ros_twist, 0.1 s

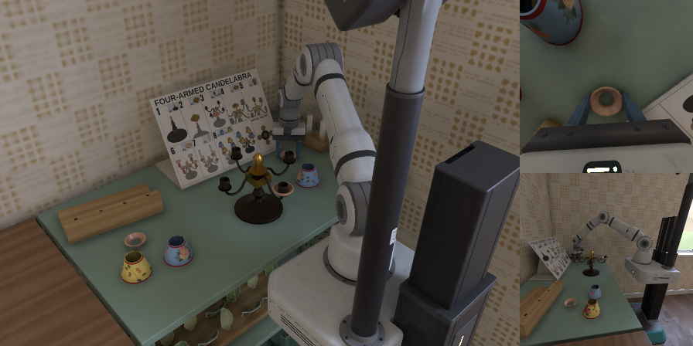R 634 -310 15, 0 0 -100, 66 75 0, 57. Base. Camera -419 694 928, 64 -53 -56, -64 -77 -1

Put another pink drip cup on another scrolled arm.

twist: {linear: {x: -0.003, y: 0.016, z: 0.170}, angular: {x: 0.00, y: 0.01, z: 0.09}}
gripper: {position: 0.054}
cmd_vel: {linear: {x: 0.000, y: 0.000}, angular: {z: 0.00}}
